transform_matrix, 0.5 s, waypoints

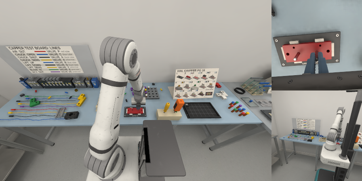R -98 -373 63, 0 0 -100, -100 -1 0, 6. Base. Head -90 46. Camera -77 69 737, 0 -70 -72, -100 0 0
matrix: 0.013 -1.000 0.003 -0.098 -1.000 -0.013 -0.005 -0.373 0.005 -0.003 -1.000 0.063; gripper: 0.006
base: 0.000 0.000 0.000
head: -1.571 0.800

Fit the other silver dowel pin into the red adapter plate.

matrix: 0.013 -1.000 0.003 -0.098 -1.000 -0.013 -0.005 -0.373 0.005 -0.003 -1.000 0.052; gripper: 0.000
head: -1.569 0.800
